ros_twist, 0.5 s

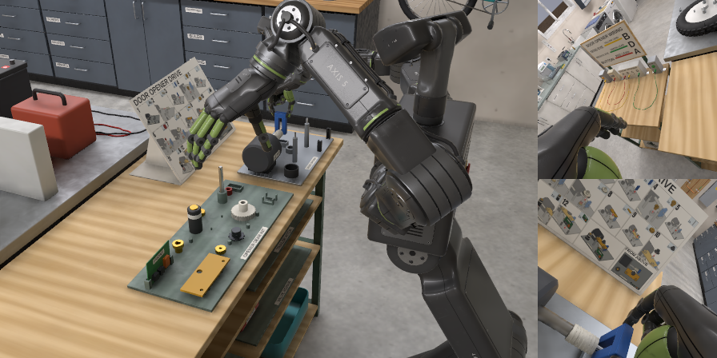R 556 -522 133, 0 0 -100, 100 -2 0, 21, tips 16 22 124, 16 70 125, 7 45 63, -10 43 56, -22 41 51. L 272 415 508, 0 1 -100, -77 -64 0, 96, tips 15 12 123, 21 -106 124, 4 -106 125, -13 -107 122, -28 -104 102. Base. Camera -101 1146 939, 33 -79 -51, -92 -38 -1

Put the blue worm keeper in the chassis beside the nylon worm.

right_twist: {linear: {x: 0.001, y: 0.000, z: -0.041}, angular: {x: 0.00, y: 0.00, z: 0.00}}
right_gripper: {position: 0.005}
right_thumb: {thumb_x: 0.000, thumb_y: 0.000, thumb_z: 0.000}
right_index: {index_x: 0.000, index_y: 0.000, index_z: 0.000}
right_middle: {middle_x: 0.000, middle_y: 0.000, middle_z: 0.000}
right_ring: {ring_x: 0.000, ring_y: 0.000, ring_z: 0.000}
right_little: {little_x: 0.000, little_y: 0.000, little_z: 0.000}
left_twist: {linear: {x: 0.000, y: 0.000, z: 0.000}, angular: {x: 0.00, y: 0.00, z: 0.00}}
left_gripper: {position: 0.096}
left_thumb: {thumb_x: 0.000, thumb_y: 0.000, thumb_z: 0.000}
left_index: {index_x: 0.000, index_y: 0.000, index_z: 0.000}
left_middle: {middle_x: 0.000, middle_y: 0.000, middle_z: 0.000}
left_ring: {ring_x: 0.000, ring_y: 0.000, ring_z: 0.000}
left_little: {little_x: 0.000, little_y: 0.000, little_z: 0.000}
cmd_vel: {linear: {x: 0.000, y: 0.000}, angular: {z: 0.000}}
